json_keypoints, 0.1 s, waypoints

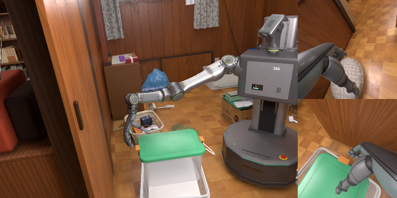R 788 -551 539, -11 61 -79, 67 -54 -51, 114, tips 18 -11 147, 25 121 149, 4 123 149, -15 124 145, -33 120 124. L 729 265 612, 0 0 -100, -100 0 0, 114, tips 18 13 147, 25 -124 148, 5 -125 149, -15 -125 145, -33 -123 122. Camera 1636 245 1311, -71 -58 -40, -60 80 -9
{"right": {"points": [801.9, -623.5, 633.6, 743.6, -514.6, 573.3, 833.3, -587.1, 504.8], "thumb": [17.8, -11.2, 147.4], "index": [24.7, 121.3, 148.9], "middle": [4.2, 122.6, 149.3], "ring": [-14.5, 123.5, 145.3], "little": [-33.4, 120.4, 123.8]}, "left": {"points": [728.9, 264.9, 732.4, 661.5, 265.1, 612.5, 795.7, 265.1, 612.2], "thumb": [17.9, 12.6, 147.0], "index": [25.1, -124.1, 148.4], "middle": [4.8, -124.5, 149.1], "ring": [-14.9, -125.3, 144.7], "little": [-33.4, -123.0, 122.4]}}

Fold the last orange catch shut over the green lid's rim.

{"right": {"points": [774.2, -628.9, 705.6, 718.9, -521.8, 639.5, 808.8, -598.6, 576.1], "thumb": [17.9, -12.8, 147.1], "index": [24.7, 123.4, 148.4], "middle": [4.3, 124.4, 149.1], "ring": [-14.4, 125.1, 145.2], "little": [-33.6, 122.9, 123.0]}, "left": {"points": [727.9, 265.1, 732.5, 660.7, 265.2, 612.6, 794.9, 265.3, 612.4]}}
